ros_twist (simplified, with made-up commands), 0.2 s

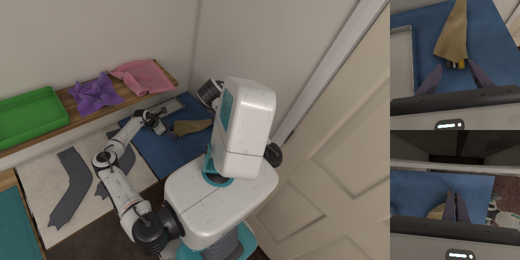R 458 -384 44, 0 -5 -100, -100 5 -1, 4. L 529 -140 30, -3 -62 -79, -100 5 0, 72. Base. Camera -114 309 1020, 45 -44 -77, -58 -80 12

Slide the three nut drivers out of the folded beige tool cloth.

right_twist: {linear: {x: 0.000, y: 0.000, z: 0.000}, angular: {x: 0.00, y: 0.00, z: 0.00}}
right_gripper: {position: 0.005}
left_twist: {linear: {x: 0.002, y: -0.026, z: -0.046}, angular: {x: 0.00, y: 0.00, z: 0.00}}
left_gripper: {position: 0.069}
cmd_vel: {linear: {x: 0.000, y: 0.000}, angular: {z: 0.00}}
